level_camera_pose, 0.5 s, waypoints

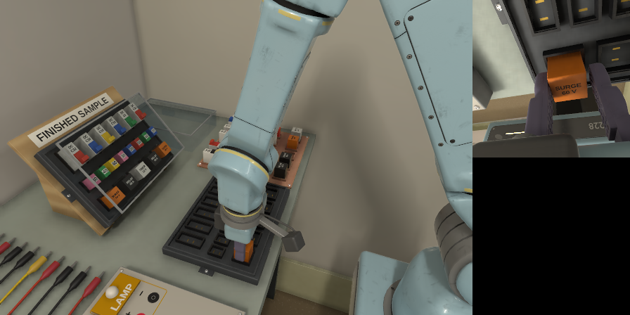R 15 453 362, 1 100 -1, 35 0 94, 32. Base. Camera 1351, 1 57 82, 100 -1 0
R504613340501600499535500594032 B500500500

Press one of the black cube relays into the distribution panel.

R504607341500600500535500594032
